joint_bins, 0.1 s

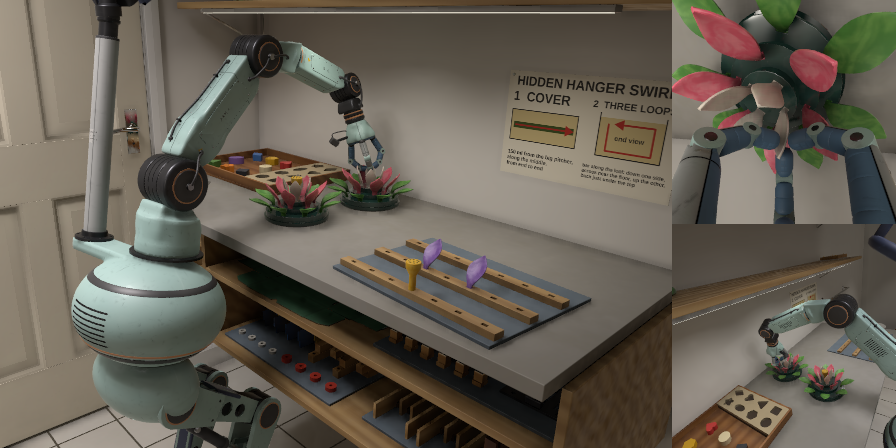R joints 6 27 74 -21 62 -32, 577 -140 92, 9 -34 -93, 82 56 -13, 10, tips 0 -13 133, 11 7 132, -11 7 133. Torso joints 167. Base. Camera -883 -1067 499, 77 55 -32, 59 -81 2

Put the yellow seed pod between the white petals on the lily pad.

128 127 129 128 128 128 18 128 128 128 128 128 128 128 128 128 128 128 128 128
